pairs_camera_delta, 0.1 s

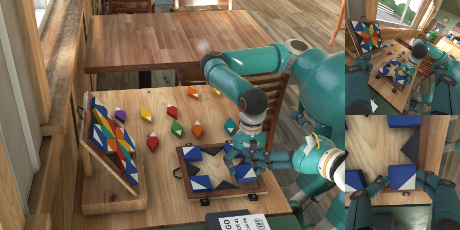R 211 161 1134, 0 83 55, 99 -8 13, 53, tips 0 -35 145, 12 35 146, -12 35 146. L 222 46 851, -50 -29 82, 77 -58 26, 126, tips 0 75 145, 12 -74 147, -12 -74 147. Base. Camera 801, 1 -84 -55

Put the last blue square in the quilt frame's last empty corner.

R: position x=+6 y=+5 z=-6 rotation rx=-0.4 ry=+0.3 rz=+0.3 grip=-15 thumb thumb_x=+0 thumb_y=+9 thumb_z=-1 index index_x=+0 index_y=-7 index_z=-1 middle middle_x=+0 middle_y=-6 middle_z=-1 | L: position x=+0 y=+0 z=+0 | base forward=+0 left=+0 turn_left=+0.0
